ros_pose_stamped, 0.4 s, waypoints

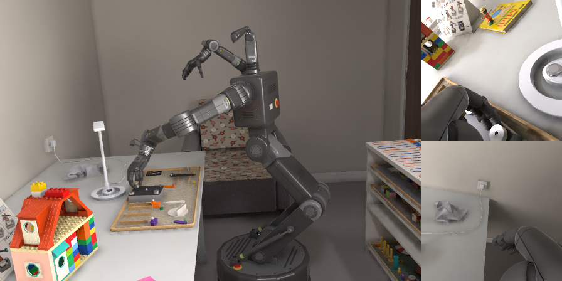R 461 -226 478, -5 41 -91, 99 12 0, 96, tips 15 -12 123, 21 106 124, 4 106 125, -13 107 122, -28 104 102. L 436 493 58, 1 1 -100, -15 -99 -1, 23, tips 15 -27 124, 24 -65 126, 7 -66 125, -10 -40 66, -21 -39 59. Base. Camera -648 1992 696, 41 -88 -24, -91 -40 -7
right_pose: {position: {x: 0.4611, y: -0.2258, z: 0.4779}, orientation: {x: -0.648, y: -0.731, z: -0.139, w: 0.160}}
right_gripper: {position: 0.0960}
right_thumb: {thumb_x: 0.0150, thumb_y: -0.0120, thumb_z: 0.1231}
right_index: {index_x: 0.0211, index_y: 0.1056, index_z: 0.1242}
right_middle: {middle_x: 0.0040, middle_y: 0.1063, middle_z: 0.1253}
right_ring: {ring_x: -0.0125, ring_y: 0.1067, ring_z: 0.1216}
right_little: {little_x: -0.0281, little_y: 0.1044, little_z: 0.1022}
left_pose: {position: {x: 0.4359, y: 0.4927, z: 0.0581}, orientation: {x: -0.997, y: 0.077, z: -0.005, w: 0.005}}
left_gripper: {position: 0.0226}
left_thumb: {thumb_x: 0.0147, thumb_y: -0.0275, thumb_z: 0.1243}
left_index: {index_x: 0.0240, index_y: -0.0646, index_z: 0.1259}
left_middle: {middle_x: 0.0065, middle_y: -0.0656, middle_z: 0.1255}
left_ring: {ring_x: -0.0097, ring_y: -0.0404, ring_z: 0.0659}
left_little: {little_x: -0.0209, little_y: -0.0389, little_z: 0.0594}
base: {forward: 0.0000, left: 0.0000, turn_left: 0.000}

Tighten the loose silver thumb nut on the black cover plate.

right_pose: {position: {x: 0.4610, y: -0.2257, z: 0.4781}, orientation: {x: -0.648, y: -0.731, z: -0.140, w: 0.160}}
left_pose: {position: {x: 0.4361, y: 0.4919, z: 0.0579}, orientation: {x: -0.946, y: 0.325, z: -0.005, w: 0.003}}
left_gripper: {position: 0.0047}
left_thumb: {thumb_x: 0.0157, thumb_y: -0.0313, thumb_z: 0.1236}
left_index: {index_x: 0.0233, index_y: -0.0582, index_z: 0.1253}
left_middle: {middle_x: 0.0065, middle_y: -0.0606, middle_z: 0.1249}
left_ring: {ring_x: -0.0098, ring_y: -0.0403, ring_z: 0.0651}
left_little: {little_x: -0.0207, little_y: -0.0390, little_z: 0.0595}
base: {forward: 0.0004, left: -0.0003, turn_left: 0.000}
